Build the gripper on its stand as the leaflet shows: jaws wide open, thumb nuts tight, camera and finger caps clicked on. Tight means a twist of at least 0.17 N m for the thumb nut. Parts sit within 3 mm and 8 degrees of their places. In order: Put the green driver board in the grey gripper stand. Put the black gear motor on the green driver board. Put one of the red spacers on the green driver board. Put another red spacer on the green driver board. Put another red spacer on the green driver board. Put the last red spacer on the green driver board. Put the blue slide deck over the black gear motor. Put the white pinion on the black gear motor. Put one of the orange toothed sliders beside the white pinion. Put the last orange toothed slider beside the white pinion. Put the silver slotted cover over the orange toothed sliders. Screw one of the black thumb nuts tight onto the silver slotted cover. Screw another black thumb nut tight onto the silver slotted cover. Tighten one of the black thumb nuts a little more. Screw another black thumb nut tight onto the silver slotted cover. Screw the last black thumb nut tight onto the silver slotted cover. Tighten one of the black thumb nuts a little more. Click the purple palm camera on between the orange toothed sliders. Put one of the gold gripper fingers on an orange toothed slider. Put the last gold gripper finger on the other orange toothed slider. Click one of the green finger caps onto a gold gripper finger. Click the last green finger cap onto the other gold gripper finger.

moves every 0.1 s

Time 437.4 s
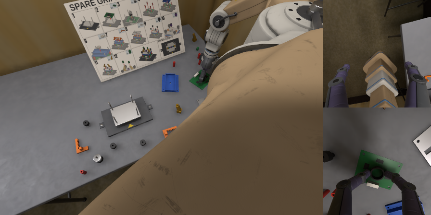C560 R550650381500600500456500410032t500477647i500524647e575540353 L383601194500600500478500597126t500575646i500426647e393511146 E446560

Rt500515494i500478491
Rt500523489i500465483
Rt500525489i500464482
Rt500525489i500464482
Rt500519493i500471488
Rt500513496i500480493
Rt500511497i500483495
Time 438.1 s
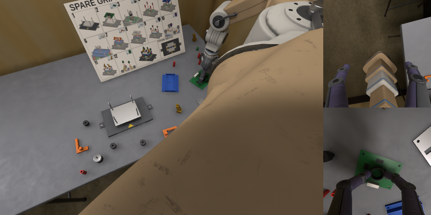C560 R550651381500600500456500410029t500478646i500523646e575540353 L383601194500600500478500597126t500575646i500426647e393511146 E446560

hold
hold
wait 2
R497487496501493500500
R490476492501485500500
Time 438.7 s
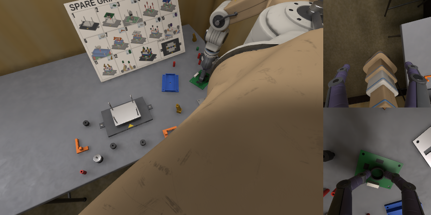C560 R550649380500600500459500409029t500477646i500523646e576540352 L383601194500600500478500597126t500575646i500426647e393511146 E446560

R478475484500476500500t500513495i500480493
R466480477500469500500t500516494i500477491
R459484473500465500500t500518493i500473489
R458485472499464500500t500520492i500470487
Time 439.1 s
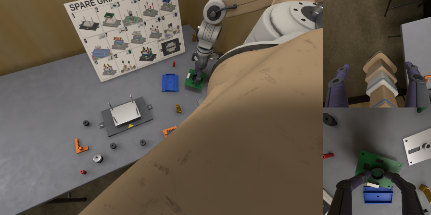C560 R537641372500600501498501400029t500478646i500523646e576539352 L382601194500600500478500597126t500575646i500426647e393511146 E446560

R458485471499464500500t500521491i500468486
R458485472500464500500t500524489i500465483
R459485471500464500500t500525489i500464482
R459484472500465500500
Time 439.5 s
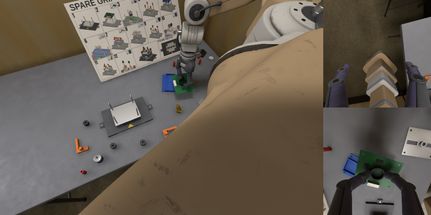C560 R520635361500600501549501413028t500478645i500523646e566537358 L383601194500600500478500597126t500575646i500426647e393511146 E446560

R459485472499465500500
R457485472499464500500
R458485472499464500500
R458484472500464500500
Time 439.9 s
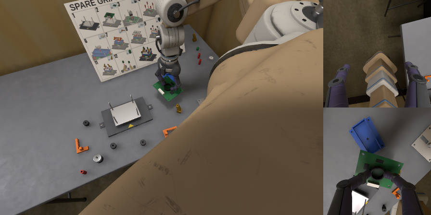C560 R502629350500600500586500448028t500478645i500523646e548535362 L383601194500600500478500597126t500575646i500426647e394511146 E446560

R459485472500465500500
R459485472500464500500
R459485472499464500500
R459484471499464500500e448484490
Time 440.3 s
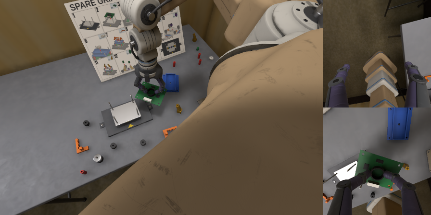C560 R485623338500600500600500497028t500478645i500523646e526532362 L383601194500600500478500597126t500575646i500426647e394511146 E446560

R458484472499464501500e450483485
R459486473500465501500
R463492475500467500500
R467498478500470500500
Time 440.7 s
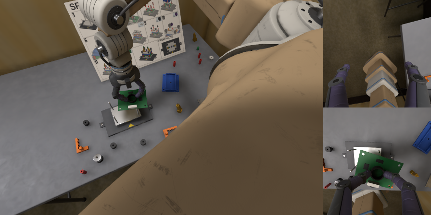C560 R468618327501600500589499546028t500478645i500523646e507525355 L383600194500600500478500597126t500575646i500426647e394511146 E446560

R479508485499478501500
R492513493499487501500
R500510499500494501500
Rt500519493i500471488
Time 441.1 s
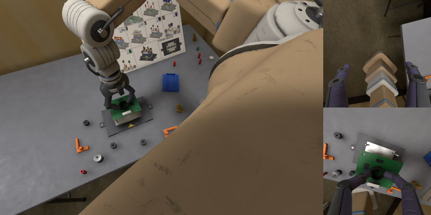C560 R462622323500600500576500565028t500478645i500523646e500528352 L383600194500600500478500597126t500575646i500426647e394511146 E446560

Rt500512496i500480493
Rt500510497i500482494
hold
Rt500512496
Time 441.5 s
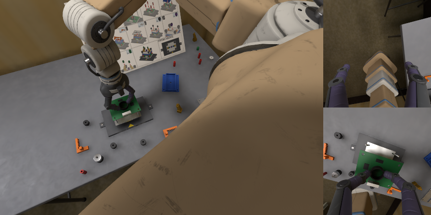C560 R462622323500600500576500565029t500477646i500523646e500528352 L383600194500600500478500597126t500575646i500426647e394511146 E446560

R502499501
R503500502
hold
hold
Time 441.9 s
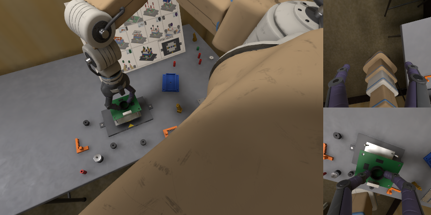C560 R463623324500600500576500565029t500477646i500523646e501528352 L383600194500600500478500597126t500575646i500426647e394511146 E446560

hold
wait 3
R497500505499500499500
R494501509497501497500
R493504510497501497500
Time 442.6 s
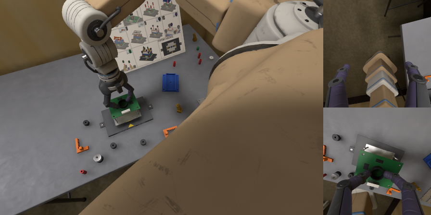C560 R461623326503600497576500564029t500477646i500523646e500529352 L383600194500600500478500597126t500575646i500426647e394511146 E446560

R495505508498501499500
R498503504499500500500
hold
R501499500
hold
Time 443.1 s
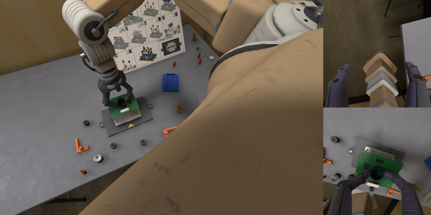C560 R460625328503600496576500564029t500477646i500523646e500530352 L383600194500600500478500597126t500575646i500426647e394511146 E446560

hold
R501501500
R501503500
R501504500
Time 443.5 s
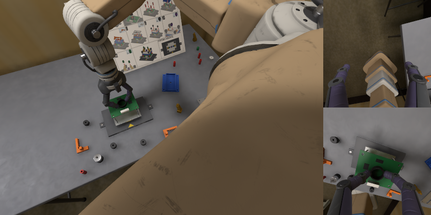C560 R460626328503600496576500564029t500477646i500523646e499530352 L383600194500600500478500597126t500575646i500426647e394511146 E446560

R501504500
R502504499
R502504499
hold
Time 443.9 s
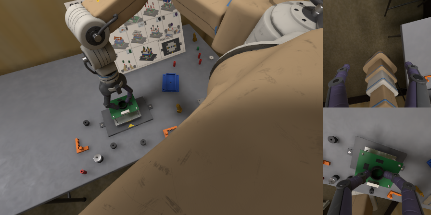C560 R460628327503600496577500564029t500477646i500523646e499532352 L383600194500600500478500597126t500575646i500426647e394511146 E446560

hold
hold
R501506500
R501513500
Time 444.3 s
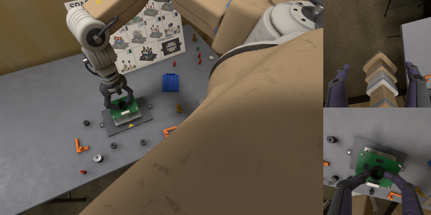C560 R460630327503600496577500564029t500477646i500523646e499533352 L383600194500600500478500597126t500575646i500426647e394511146 E446560

R501518500
R501518500500500500500
R502519500
R502517500
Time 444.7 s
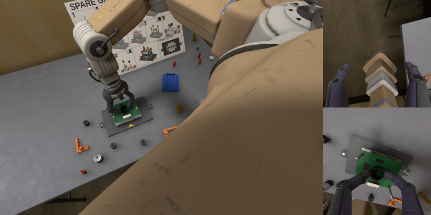C560 R460638327504600496577500564029t500477646i500523646e497538351 L383600194500600500478500597126t500575646i500426647e394511146 E446560

R502513500
R501509500t500513495i500481493
R501504500
hold
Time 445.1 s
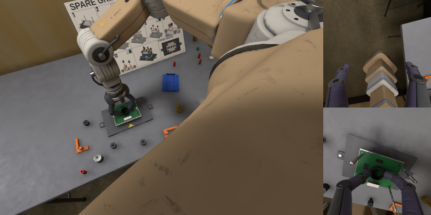C560 R460642327504600496577500564029t500478646i500523646e497541350 L383600194500600500478500597126t500575646i500426647e394511146 E446560

Rt500513496
hold
Rt500510497i500485496
Rt500503499i500495499
Rt500499500i500501500
Rt500497500i500503500
Rt500496500i500505500
hold
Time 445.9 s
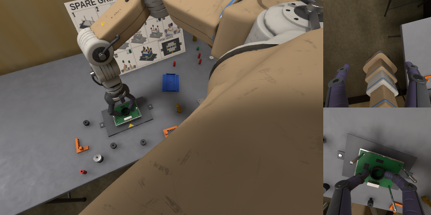C560 R460642327504600496577500564036t500473646i500525646e497541350 L383601194500600500478500597126t500575646i500426647e394511146 E446560

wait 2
Ri500504501
hold
Ri500505501
hold
Ri500506501
R502497500
R502487501i500506501
R501474500t500499500i500502500
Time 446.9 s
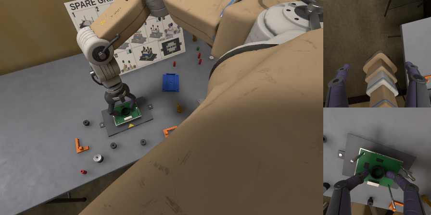C560 R460640328504600496577500564042t500472646i500531647e497540350 L383600194500600500478500597126t500575646i500426647e394511146 E446560

R500460499i500498500e502471502
R499455496501501500500e501469500 Le498499503
R493465481501503501500
R486483464501504500500
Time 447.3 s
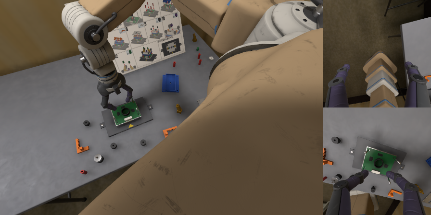C560 R458625325502600497578500563042t500471646i500529647e497530351 L383601194500600500478500597126t500575646i500426647e394512146 E446560

R481496454501504500500
R479502453501504500500
R479506451500505501500t500499500
R480508452500505501500
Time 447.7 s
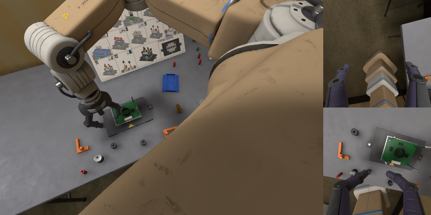C560 R449625305502600498582499558042t500471646i500529647e484532338 L383601194500600500478500597126t500575646i500426647e394512146 E446560

R481510454501504502500
R481512454501504502500
R483514458501504501500
R486515465501504501500
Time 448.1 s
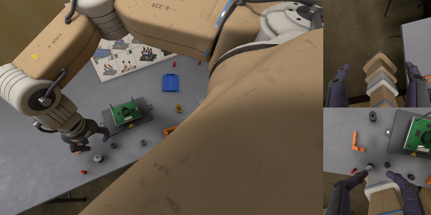C560 R441631287501600500585499552042t500470646i500529647e473538322 L383601194500600500478500597126t500575646i500426647e394512146 E446560

R492516478
R497515489500501502500
R500509497
hold
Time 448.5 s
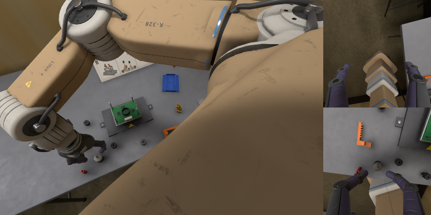C560 R438637280500600500586500550042t500470646i500529647e470543315 L383601195500600500478500597126t500575646i500426647e394512147 E446560

hold
hold
hold
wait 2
R502508500
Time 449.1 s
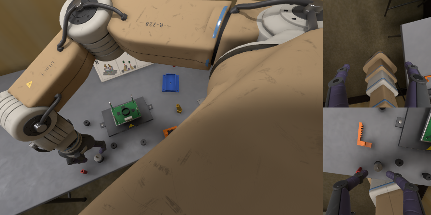C560 R438637280500600500586500550042t500470646i500529647e470543315 L383601195500600500478500597126t500575646i500426647e394512146 E446560

R503516500500501500500
R503520500
R502519500500500500500
R501515500
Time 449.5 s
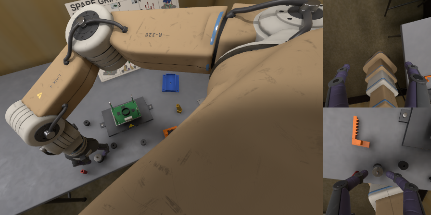C560 R439646280501600500587499550042t500470646i500529647e470548314 L383601195500600500478500597126t500575646i500426647e394512146 E446560

R501510500
R501504500
hold
hold
Rt500505500i500495500
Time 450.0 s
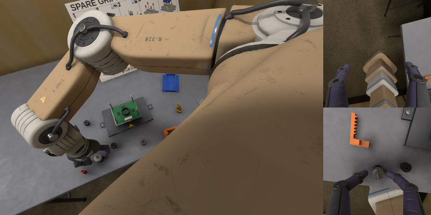C560 R439648280500600500587500550042t500470646i500529647e471550313 L383601195500600500478500597126t500575646i500426647e394512147 E446560

hold
Rt500505500i500495500
Rt500505500i500495500
Rt500505500i500495500
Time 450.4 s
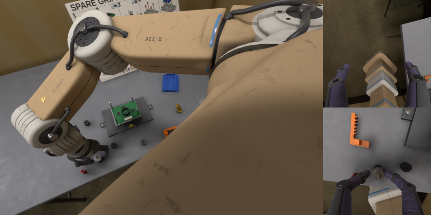C560 R439648280500600500587500550030t500477646i500523647e471550313 L383601195500600500478500597126t500575646i500426647e394512147 E446560

Rt500505500i500495500
Rt500505500i500494500
Rt500504499i500493498
Rt500511496i500483493
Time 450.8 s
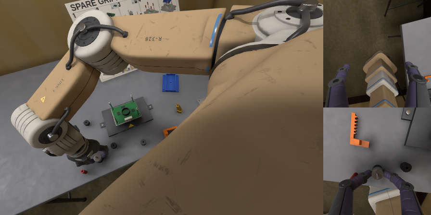C560 R439648280500600500587500550024t500480646i500521647e471550313 L383601195500600500478500597126t500575646i500426647e394512147 E446560

Rt500517492i500473487
Rt500519491i500472486
Rt500520491i500471487
hold
hold
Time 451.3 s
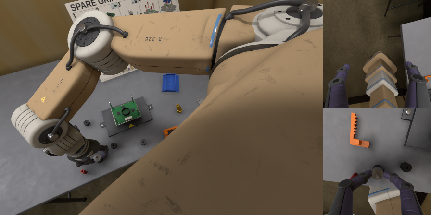C560 R439648280500600500587500550021t500481646i500519646e471550313 L383601195500600500478500597126t500575646i500426647e394512146 E446560

R506486503t500519492
R512474508500501500500
R524471517500502500500
R535475526500503500500e515481538
